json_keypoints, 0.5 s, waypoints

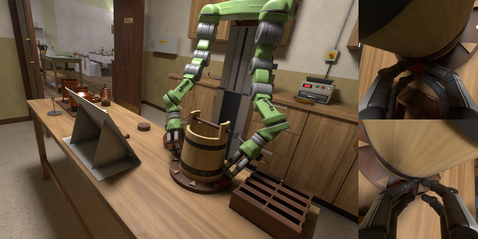R 592 112 56, 26 53 -81, 89 19 41, 12, tips 18 -14 147, 18 14 147, -18 14 146, -18 -15 147. L 543 348 62, 45 -33 -83, -89 -17 -42, 12, tips 19 14 146, 18 -15 147, -18 -14 147, -18 14 147. Base. Camera 1152 587 484, -71 -62 -35, -68 72 11
{"right": {"points": [560.9, 48.8, 152.9, 578.1, 108.9, 49.3, 606.8, 115.0, 62.5], "thumb": [18.2, -13.8, 147.0], "index": [18.4, 14.3, 146.7], "middle": [-18.4, 14.1, 146.4], "ring": [-18.4, -14.9, 146.9]}, "left": {"points": [488.7, 388.2, 161.3, 528.7, 345.8, 55.2, 557.6, 351.2, 68.8], "thumb": [18.6, 13.7, 146.5], "index": [18.4, -14.7, 146.7], "middle": [-18.4, -14.3, 146.8], "ring": [-18.4, 14.4, 146.5]}, "base": [0.0, 0.0, 0.000]}

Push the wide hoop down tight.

{"right": {"points": [561.0, 51.5, 150.0, 575.8, 111.6, 45.4, 610.1, 118.4, 61.2], "thumb": [21.3, -20.6, 148.8], "index": [18.4, 14.2, 146.8], "middle": [-18.4, 14.4, 146.5], "ring": [-18.4, -14.8, 147.0]}, "left": {"points": [489.5, 384.3, 161.0, 527.4, 342.1, 53.5, 560.7, 348.8, 69.2], "thumb": [21.6, 18.7, 148.5], "index": [18.4, -14.3, 146.6], "middle": [-18.4, -14.0, 146.1], "ring": [-18.4, 14.2, 145.9]}}
